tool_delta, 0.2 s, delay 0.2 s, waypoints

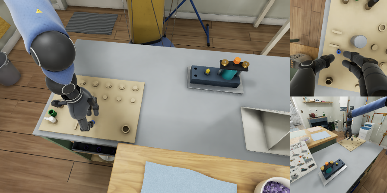R -232 637 256, 0 100 -1, -2 1 100, 23, tips 0 -23 177, 15 22 178, -15 22 178. Base. Camera 704, -2 88 48, 100 2 0

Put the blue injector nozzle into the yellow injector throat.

R500498532500501500499t500500500i500500500m500499500 B500500500
